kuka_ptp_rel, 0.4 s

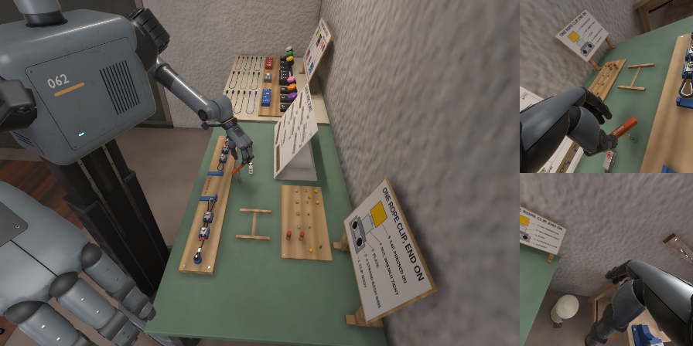R joints 27 50 8 138 55 -115 40, 477 -282 532, 0 0 -100, 100 0 0, 96, tips 17 -13 122, 29 106 123, 6 107 125, -18 107 121. L joints -63 37 3 133 35 -30 -8, 234 372 127, 0 0 -100, -98 18 0, 30, tips 17 -24 124, 26 -70 125, 6 -70 124, -13 -40 67. Torso joints 863. Base. Camera 671 -299 794, -34 65 -68, 88 47 2

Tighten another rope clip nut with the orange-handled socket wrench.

R: PTP_REL {A1 0.20, A2 0.03, A3 -0.29, A4 0.00, A5 -0.06, A6 -0.03, A7 0.19}
L: PTP_REL {A1 1.92, A2 -4.68, A3 -2.58, A4 -2.74, A5 -4.50, A6 0.10, A7 0.89}
L: GRIP(29.9)
